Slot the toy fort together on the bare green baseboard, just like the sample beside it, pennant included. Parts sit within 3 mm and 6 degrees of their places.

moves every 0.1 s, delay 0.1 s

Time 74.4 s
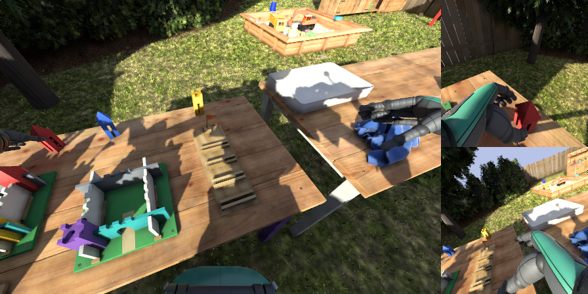C550 R584559316420557515518500598096t515488623i521606624m504606625r487607622l472604602e619558203 L328615358511577562599500484062t515492625i521415626m505414625r487414622l473412609e388571250 E500541

L501506505
hold
hold
hold
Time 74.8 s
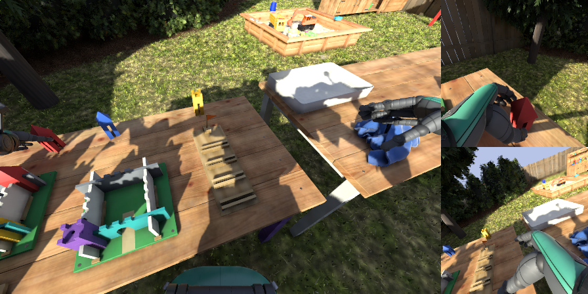C550 R584559316419557515518500598096t515488623i521606624m504606625r487607622l472604602e619558203 L328618360510577562599500484062t515492625i521415626m505414625r487414622l473412609e390571252 E500541

Lt502486500i500510500m499508500
Lt502485500
Li500510500m500508500
Lt501492500i500507500m500508500
Lt500493499i499509499m500507500
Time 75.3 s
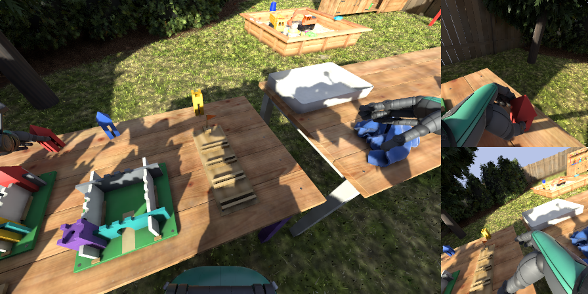C550 R584559316419557515518500598096t515488623i521606624m504606625r487607622l472604602e619558203 L328618360510577562599500484041t517480625i521424626m504423626r487414622l473412609e390571252 E500541

Lt501490498m500507499
Lm500509499
Lt500487498i500507499m500510498
Lt500485498m501510498
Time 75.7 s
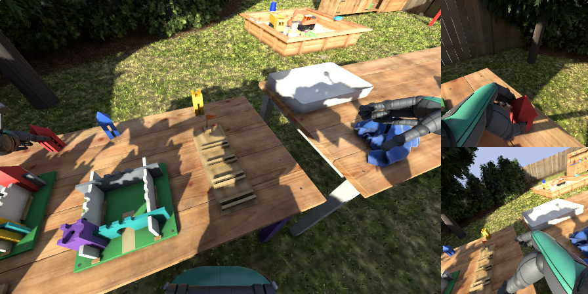C550 R584559316419557515518500598096t515488623i521606624m504606625r487607622l472604602e619558203 L328618360510577562599500484039t518481625i521426626m504427626r487414622l473412609e390571252 E500541

Lt500482497m501511496
hold
hold
L501489500
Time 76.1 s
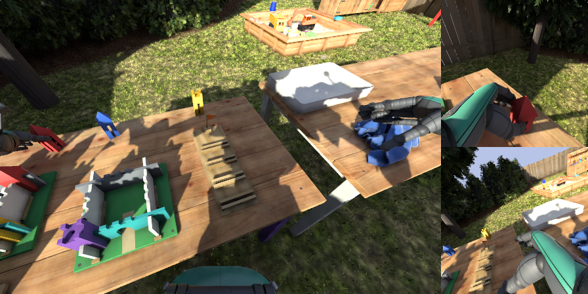C550 R584559316419557515518500598096t515488623i521606624m504606625r487607622l472604602e619558203 L328618360510577562599500484039t518481625i521427626m504428626r487414622l473412609e390571252 E500541

L503479499500501500500
L517474495497503501500
L534476490494505502500e488497474
L546480487492507502500e488496471
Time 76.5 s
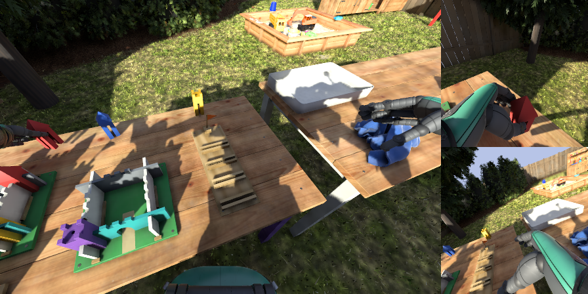C550 R584559316419557515518500598096t515488623i521606624m504606625r487607622l472604602e619558203 L335608358511580559598501481039t518481625i521427626m504428625r487414622l473412609e386570245 E500541

L551484485491508502500e490495475
L553486485490508502500e493495479
L552486485491508502500e494494484
L552487485492509502500e494494486
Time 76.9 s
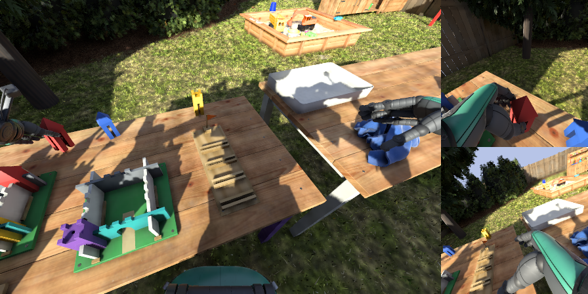C550 R584559316419557515518500598096t515488623i521606624m504606625r487607622l472604602e619558203 L357602351513587547596501471039t518481625i521427626m504428625r487414622l473412609e383569236 E500541

L552487485493511501500e494493487
L552487484494512500500
L551487484496514499500
L551488484498515498500
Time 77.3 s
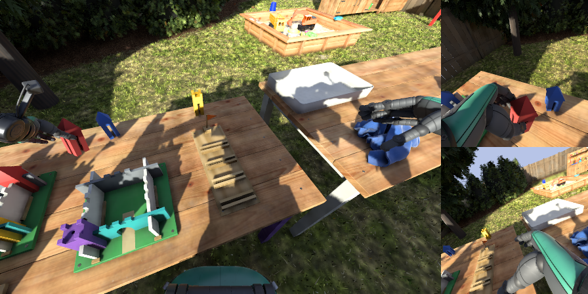C550 R584559316419557515518500598096t515488623i521606624m504606625r487607622l472604602e619558203 L379597344519591537589499455039t518481625i521427626m504428625r487414622l473412609e381566230 E500541

L551487484500516497500
L550487484501517496500e500501484
L548488484503518495500e501502484
L544489485504519494500e504505484
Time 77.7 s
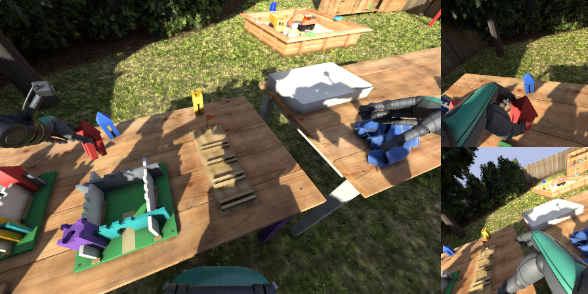C550 R584559316419557515518500598096t515488623i521606624m504606625r487607622l472604602e619558203 L400591337532589533576496435039t518481625i521427626m504428625r487414622l473412609e381567224 E500541

L541490486505518494500e506507485
L540489487505518494500
L539490487505517494500
L538491488505517494500
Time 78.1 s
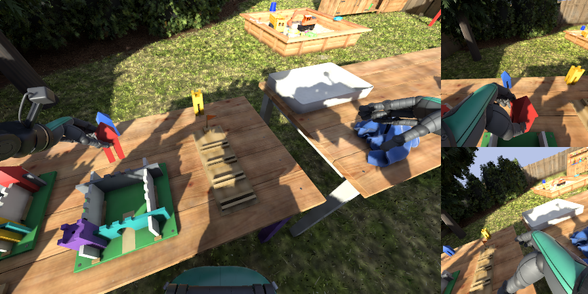C550 R584560316419557515518500598096t515488623i521606624m504606625r487607622l472604602e619558203 L418587331547584528556496417039t518481625i521427626m504428625r487414622l473412609e383570218 E500541

L538494488505517493500
L534502489505515494500
L527510491504512495500
L516515495502508497500
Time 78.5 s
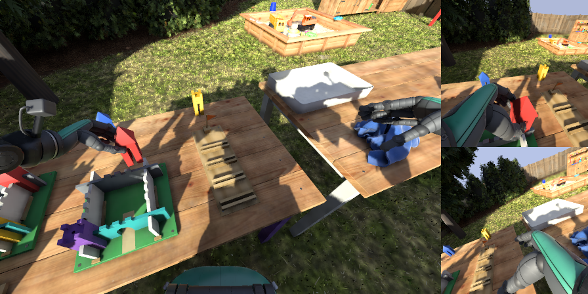C550 R584560316419557515518500598096t515488623i521606624m504606625r487607622l472604602e619558203 L433587326559577522536498407039t518481625i521427626m504428625r487414622l473412609e386573214 E500541

L505517499501503499500
L500512500
L499506500
hold
